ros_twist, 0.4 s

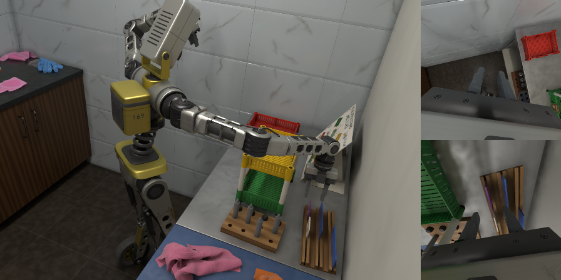R 429 -596 117, -13 -11 -98, 67 -75 0, 50. L 406 332 440, 42 7 -91, 18 -98 0, 30. Base. Camera -493 -1188 936, 49 70 -52, 85 -53 9

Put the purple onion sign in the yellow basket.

right_twist: {linear: {x: 0.000, y: 0.002, z: -0.084}, angular: {x: 0.00, y: 0.00, z: 0.00}}
right_gripper: {position: 0.024}
left_twist: {linear: {x: 0.000, y: 0.000, z: 0.000}, angular: {x: 0.00, y: 0.00, z: 0.00}}
left_gripper: {position: 0.030}
cmd_vel: {linear: {x: 0.000, y: 0.000}, angular: {z: 0.000}}
